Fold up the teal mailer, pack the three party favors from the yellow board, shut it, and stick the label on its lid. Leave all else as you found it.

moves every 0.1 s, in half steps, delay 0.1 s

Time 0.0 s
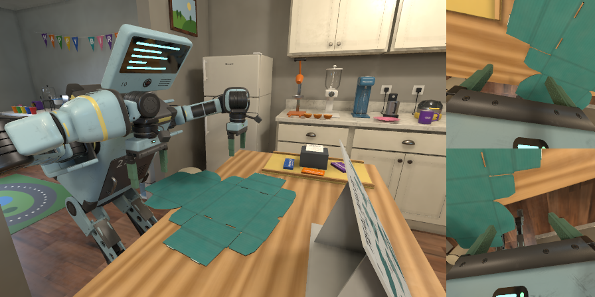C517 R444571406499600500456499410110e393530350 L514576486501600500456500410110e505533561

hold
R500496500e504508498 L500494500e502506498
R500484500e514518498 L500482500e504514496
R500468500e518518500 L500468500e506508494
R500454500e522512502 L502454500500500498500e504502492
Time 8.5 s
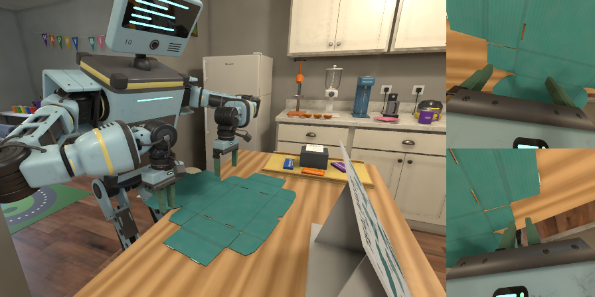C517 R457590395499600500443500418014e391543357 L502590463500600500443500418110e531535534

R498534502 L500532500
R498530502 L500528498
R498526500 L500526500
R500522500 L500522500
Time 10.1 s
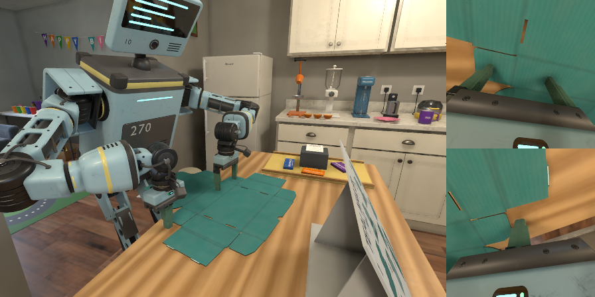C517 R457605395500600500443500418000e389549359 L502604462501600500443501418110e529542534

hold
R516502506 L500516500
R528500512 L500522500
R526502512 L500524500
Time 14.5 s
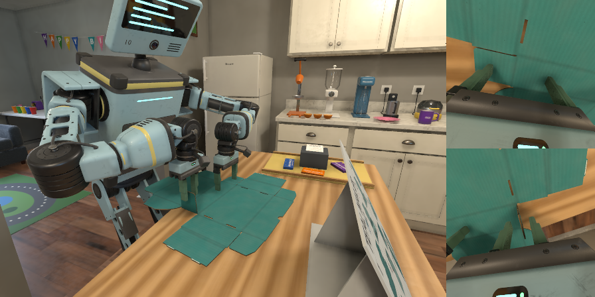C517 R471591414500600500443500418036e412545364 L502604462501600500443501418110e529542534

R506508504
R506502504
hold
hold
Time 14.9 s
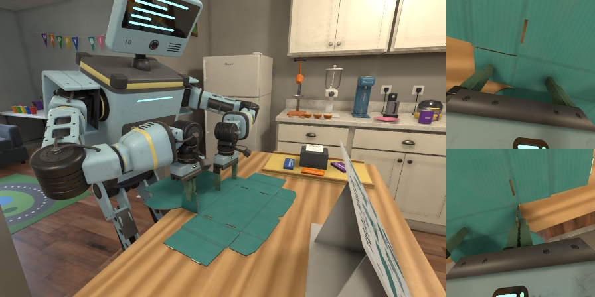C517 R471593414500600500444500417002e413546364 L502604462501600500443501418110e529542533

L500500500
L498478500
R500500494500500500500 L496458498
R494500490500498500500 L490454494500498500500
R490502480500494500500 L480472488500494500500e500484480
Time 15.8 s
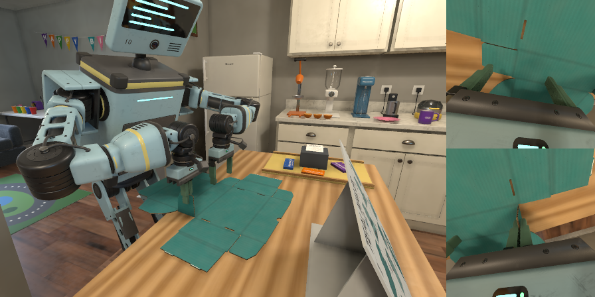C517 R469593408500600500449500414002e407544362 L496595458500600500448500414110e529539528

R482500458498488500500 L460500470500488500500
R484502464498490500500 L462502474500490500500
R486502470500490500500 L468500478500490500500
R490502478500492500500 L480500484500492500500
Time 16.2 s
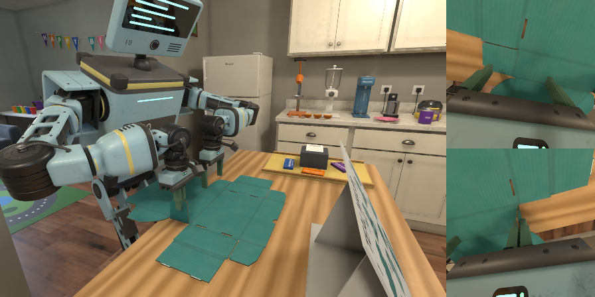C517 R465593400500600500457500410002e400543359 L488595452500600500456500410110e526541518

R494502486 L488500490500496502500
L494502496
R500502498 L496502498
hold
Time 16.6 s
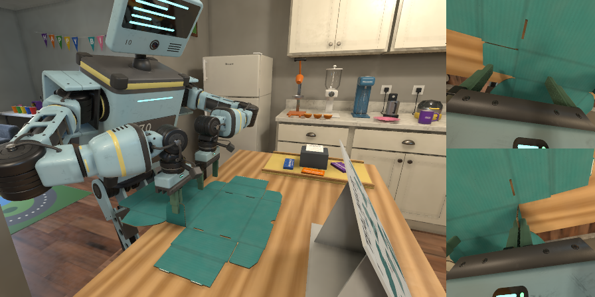C517 R464593397500600500460500408002e397542358 L485595450500600500460500409110e525541515

hold
R500502498500500500524 L540502482
R500494496 L580502465
R504460490 L596504459e504484500
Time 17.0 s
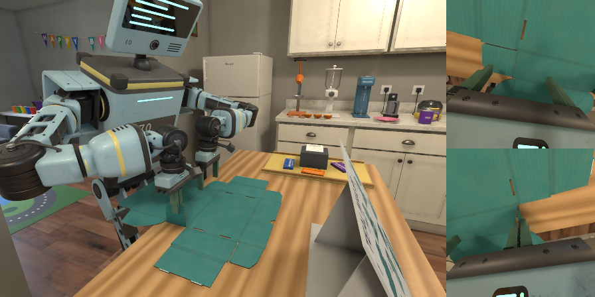C517 R464593396500600500460500408009e397542358 L488596448500600500459500409110e525541515

R514426482500496500500 L588508461e500486494
R542432474498486500500 L558522472
R570462475494474498474 L526536486
R588488479492456498500e568484519 L510536496
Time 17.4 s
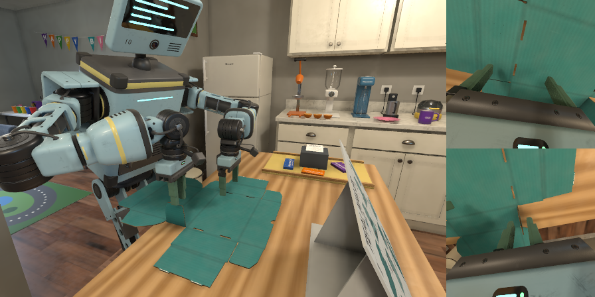C517 R466582393500600500462500407026e400537357 L505596441500600500460500408110e525539514

R596502483488442496500e570486523 L504520498
R596516487486434494500e566492527 L500514502
R592526491486432494500 L498510502
R592528493486432494500 L500508500
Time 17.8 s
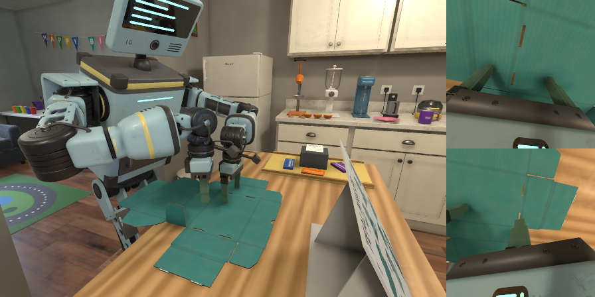C517 R485581389503600494496494400000e415534362 L507603440500600500459500409110e525542514

R592532495488432494500 L500512500
R594532495488432492500 L500518500
R592532495486432492500 L498524500
R594532497486432492500 L498526500
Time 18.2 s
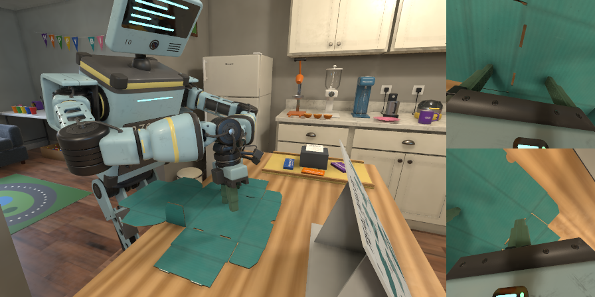C517 R507587387513599489550484415000e427535370 L507603440501600501460501409110e524542514

R594534497486432494500
R590536495488440494500
R582540495492452494500
R554548496494472496500
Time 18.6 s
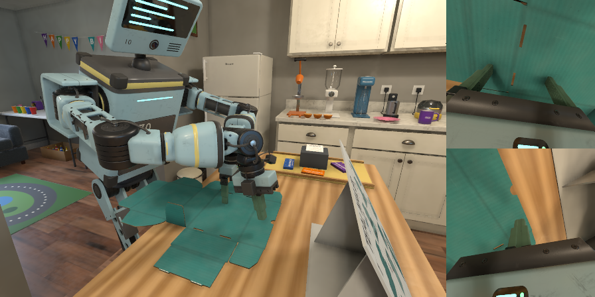C517 R527594387522597488583475450000e439536381 L507604440501600500460501409110e524542514

R526550498
R510536496e508508512
R504518496
R502510498
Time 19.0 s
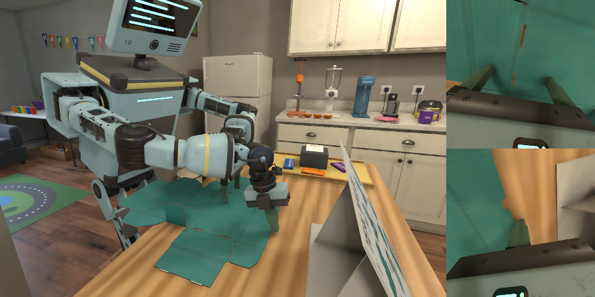C517 R534603386525596489588473461000e444539388 L507604440501600500460501409110e524543514

R502510498
R502506498
R502504498
hold
hold
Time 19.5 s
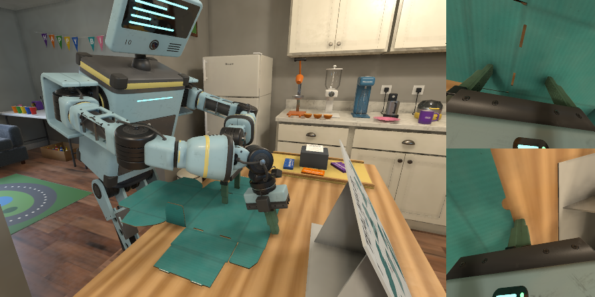C517 R534604386526596488588472461000e444540388 L507604440501600500460501409110e524543514

R496502502
R490500504
R488500504
R488500504
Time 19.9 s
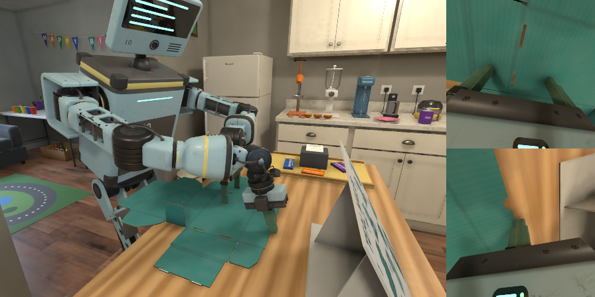C517 R533604387526596488588471461000e443540387 L507603440501600500459501409110e524543514

R490490506 L500526500
R492478508
R490466510
R486460512
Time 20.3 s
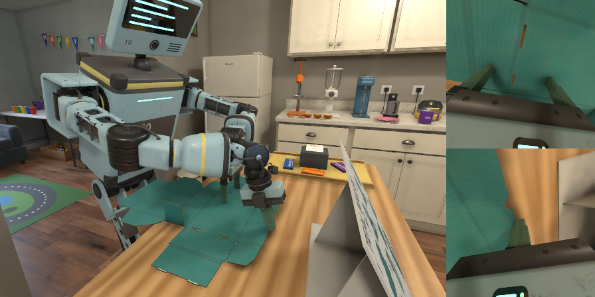C517 R531600387526596487587471461000e441539384 L506604440500600501459501409110e524543514

R476456518
R474456520
R498466508
R526486496
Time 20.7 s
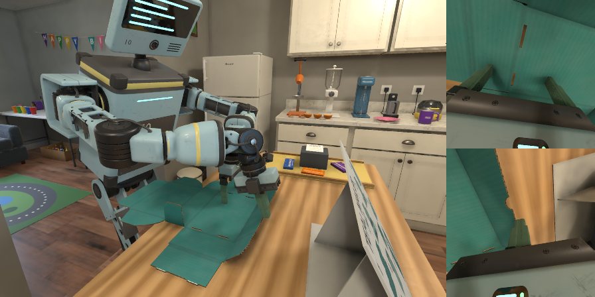C517 R527592388526596487587471461000e438535379 L506604440501600501458501409110e524543514

R540542486
R536590484
R516576492
R498524500
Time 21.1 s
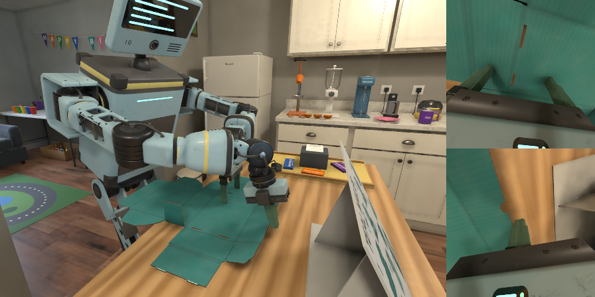C517 R534602387525596489588473461000e443538387 L506604440501600501458501409110e524543514

R488486504e486488478
R482468506
R470452512
R454450518
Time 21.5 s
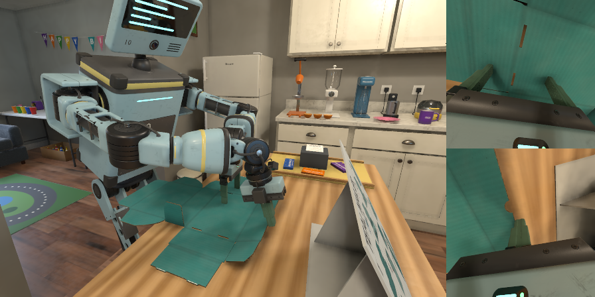C517 R531597388526596488588471461000e441538384 L506604440501600501458501409110e524543514

R436460525
R424476531
R420502533
R424524531e456508468
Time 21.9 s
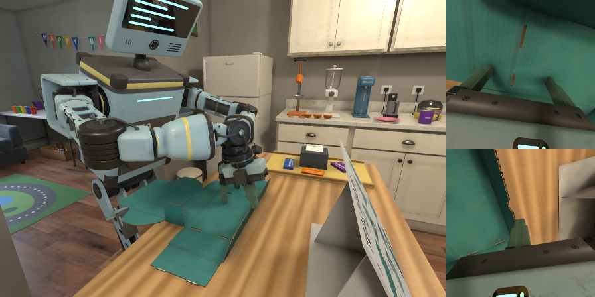C517 R518587394528595488587470461000e432534374 L506604440501600500458501409110e524543514

R440540524
R456540518
R472536510
R492520502
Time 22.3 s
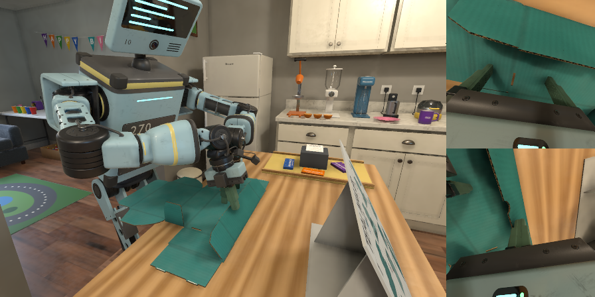C517 R506593399526596488587471461000e424536368 L506604440501600500458501409110e524542514

R522494488
R550474476
R576476467
R586492457502498502500
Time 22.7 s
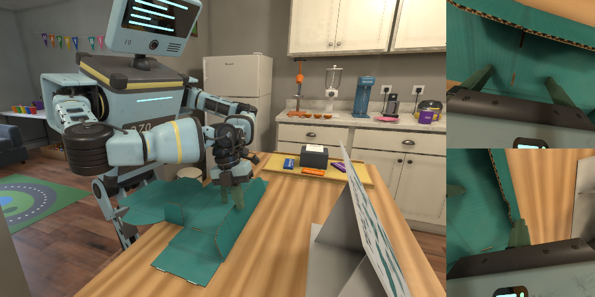C517 R512590396526596489588472461000e427535370 L506604440501600501458501409110e524542514

R568512439504498508500
R539526422506500514500
R503540414508500516500
R475548412506500514500
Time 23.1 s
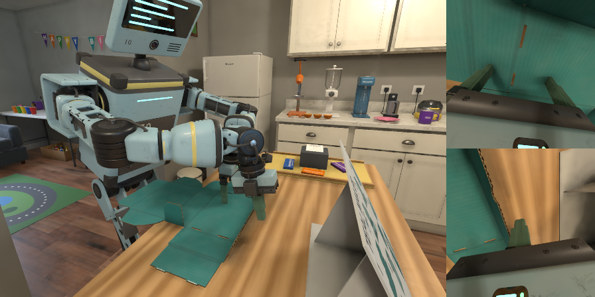C517 R524592382518598492590480461000e437534378 L506604440501600501458501409110e524542514

R463550410504500508500e480512484
R463542420e470510476
R460524452e462508468
R462506488
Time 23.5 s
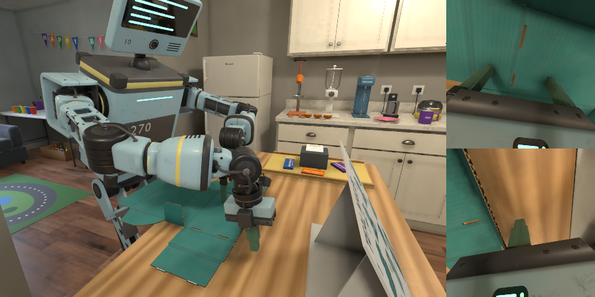C517 R515601365513599495591486460000e433537376 L506604440501600500458501409110e524542514

R468490502
R468490500500500502500
R468490498
R466492500
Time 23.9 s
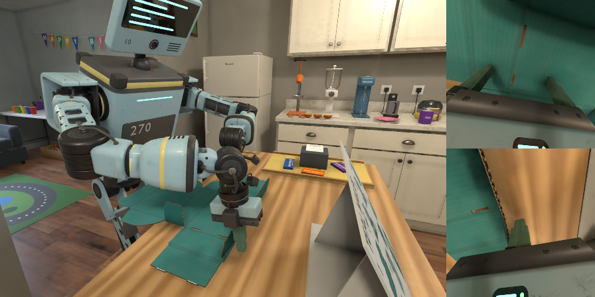C517 R508599365513599494591486460000e425537369 L506604440501600500458501409110e524542514

R454496518
R442500540
R451504564
R473512584
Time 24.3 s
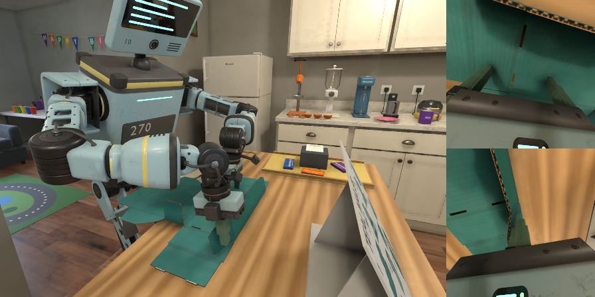C517 R499598369513599494591485460000e415537363 L506603440500600500458500409110e524542514

R505518602e524508512
R533526612
R549530588
R553530576
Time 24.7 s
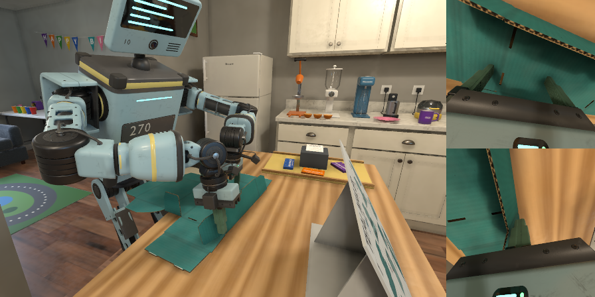C517 R497598380513599491590484459000e416537364 L506603441500600499458499409107e525543515

R540524554
hold
R484502488
R460502470
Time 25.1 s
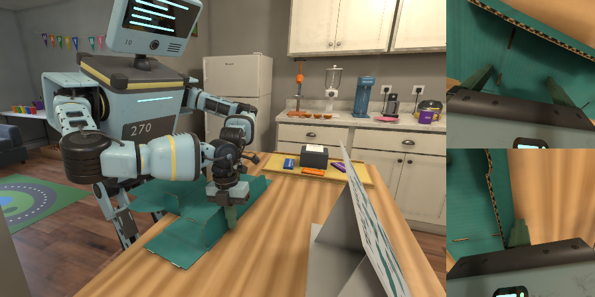C517 R504602390513599494591486461000e424540369 L507603440500600501459501409110e524543514

R452500438
R459492418500500502500
R478454438500500504500e470468478
R496412474502500506500e496450488
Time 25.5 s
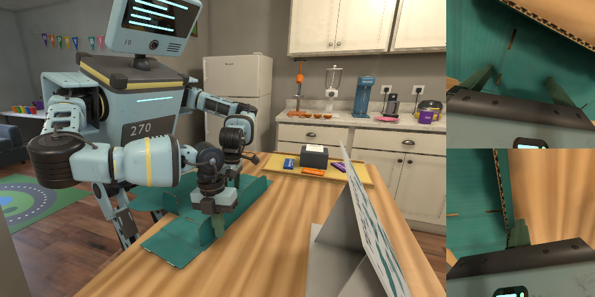C517 R494599377512599494591486460000e414539363 L506603440501600501458501409110e524543514

R506394498504500506500e512446496
R506402514504500506540
R508434548502500508540
R511474582502500508540
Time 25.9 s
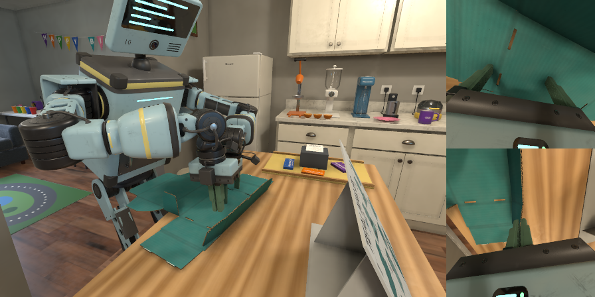C517 R495578379509600496591490460010e415529361 L506603440501600501458501409110e524542514

R511522588504500508540
R507560570504500506540
R500590544504500506534
R498600524504500506500e510542514
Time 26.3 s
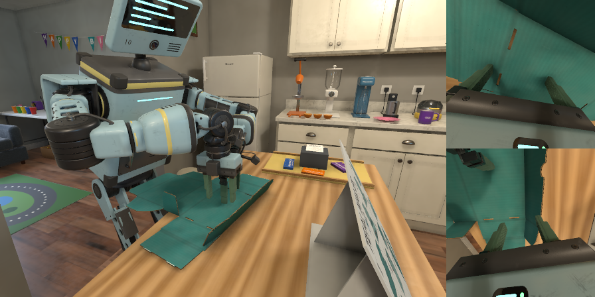C517 R496584396504600498592496460068e423531366 L506604440501600501458501409110e524542514

R500588510502500506500
R502566502502500504500
R502544498
R500528498
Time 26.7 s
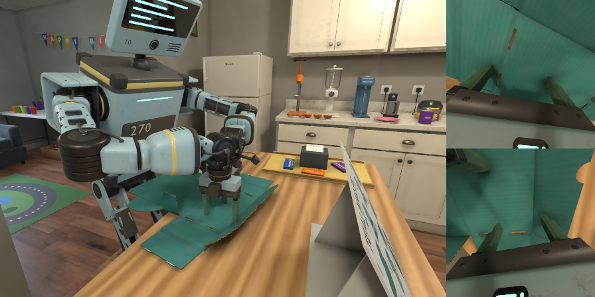C517 R495600398500600500591499460080e424538369 L506603440501600501458501409110e524542514

R500520500
R500518500
R500518500
R498518500
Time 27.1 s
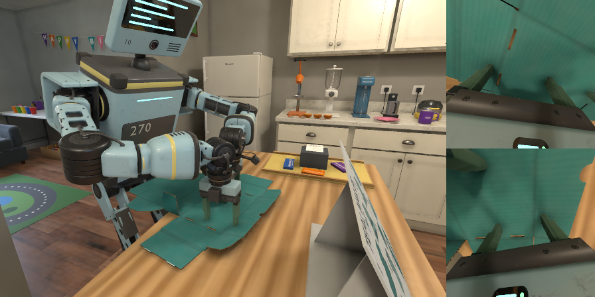C517 R496603398501600499591498459081e424540369 L506604440501600501458501409110e524542514

R498520500
R498524500
R498524500
hold
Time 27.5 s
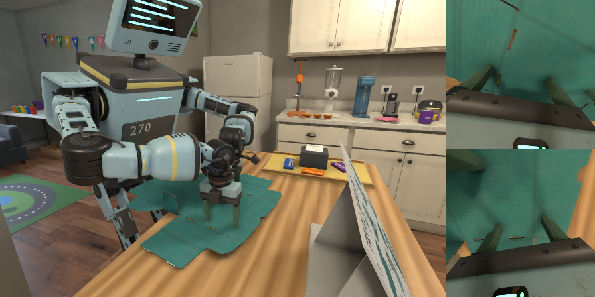C517 R496604398501600500591499459081e424541370 L506603440501600500458501409110e524542514

hold
hold
hold
R502524496500496500500 L502526494500494502500
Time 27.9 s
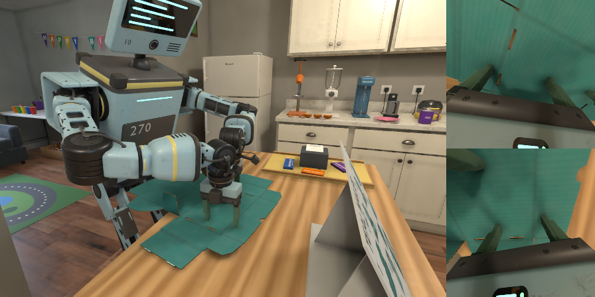C517 R496604398500600500591500459081e425541370 L506604440501600501458501409110e524542514

R506524490500492500500 L502526490500490502500
R516524478500486500500 L502526482500484502500
R526524468500482500500 L502526474500480502500
R530524462500480500500 L500526470500478502500
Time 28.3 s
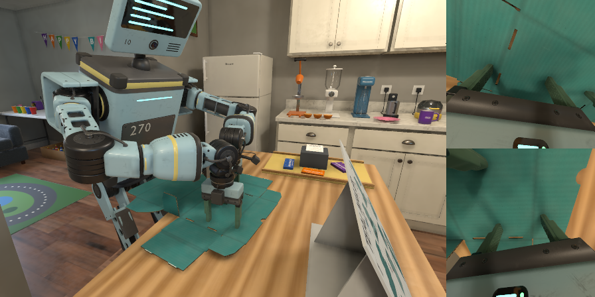C517 R497604396500600500594500465080e425541370 L506603439501600500464501407110e524543513

R530524464500480500500 L500526470500480502500
R522524470500486500500 L498526474500484502500
R516516476500490498460 L500528482500488502500
R510480480500494500460 L500530488
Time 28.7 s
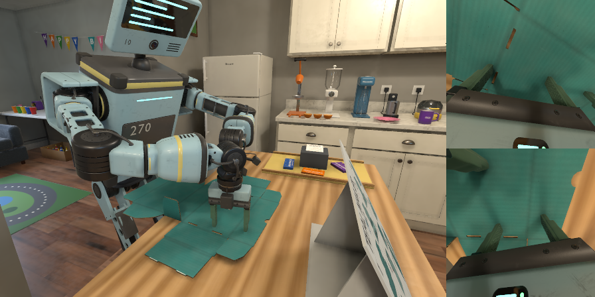C517 R502604392500600500597500476080e428540372 L506603434501600500475501403110e522543509

R508436484500498498460e498462488 L500532492
R520404488498504492460e498446486
R534408486496508486500
R564438475494512482460
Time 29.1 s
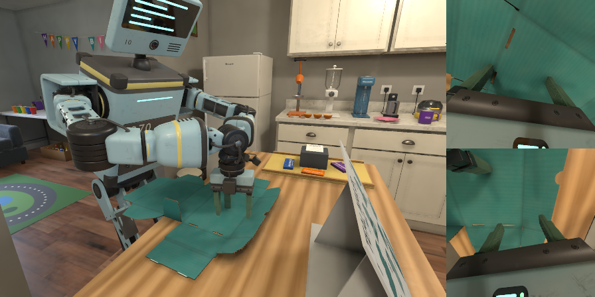C517 R505590389504600499597496475066e429533371 L506603433501600500476501403110e522543508

R590464465494514480460 L500532496
R604486463494514480460
R600500461494514482470
R574538471494512484500
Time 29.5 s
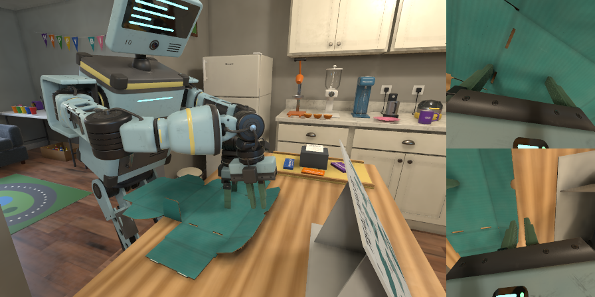C517 R524582383518598493592481466009e436529376 L506603433501600500476501403110e522544508

R544574482494510486500
R518582490e500534512
R506564494498502496500
R504538496500500498500
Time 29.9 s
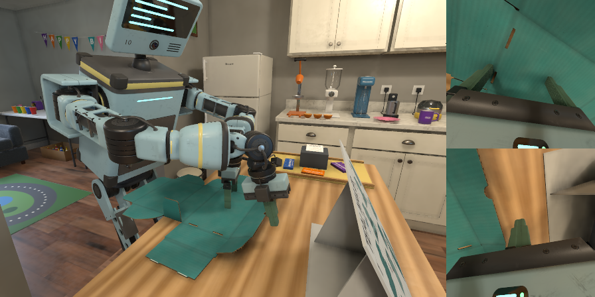C517 R532594380525596489588473462000e441534383 L506603433501600500476501403110e522544508

R502520498
hold
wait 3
R504508494
R504508492
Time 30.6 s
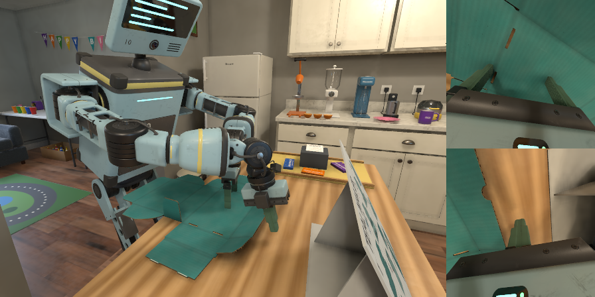C517 R532597380525596489588472462000e441536383 L506603433501600500476501403110e522543508

hold
hold
R482514502
R464522504
